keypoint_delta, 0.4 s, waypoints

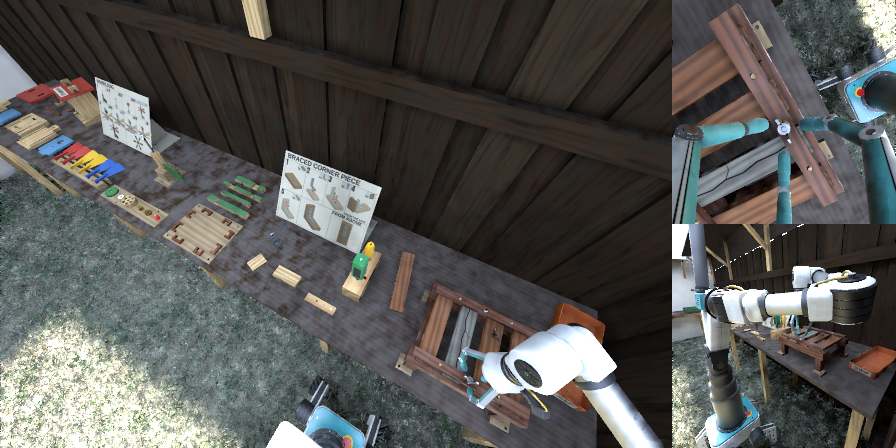R 355 813 72, 0 100 0, -100 0 -1, 42, tips 0 -27 199, 24 14 199, -24 14 200. Base. Camera 988, 0 82 57, 100 1 0

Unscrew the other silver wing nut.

R501523500475501499523501499t500512500i489493500m512493500 B500500500
